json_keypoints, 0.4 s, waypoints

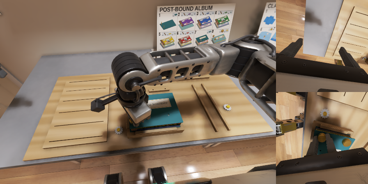R 290 -16 96, 0 -1 -100, 90 45 0, 23. L 434 434 215, 0 0 -100, -1 -100 0, 110. Base. Head -7 52. Camera 115 -10 464, 61 -8 -79, -12 -99 0
{"right": {"points": [289.8, -14.5, 216.1, 270.7, -25.3, 96.1, 309.2, -6.1, 96.0]}, "left": {"points": [434.2, 434.6, 335.1, 432.9, 369.3, 215.2, 434.7, 499.3, 214.9]}, "base": [0.0, 0.0, 0.000], "head": [-0.123, 0.905]}

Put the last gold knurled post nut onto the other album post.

{"right": {"points": [289.3, -13.6, 216.4, 281.2, -9.3, 96.3, 298.8, -18.9, 96.5]}, "left": {"points": [433.3, 436.6, 334.9, 432.9, 369.6, 215.9, 434.7, 499.6, 213.8]}, "base": [0.1, 0.0, 0.000]}
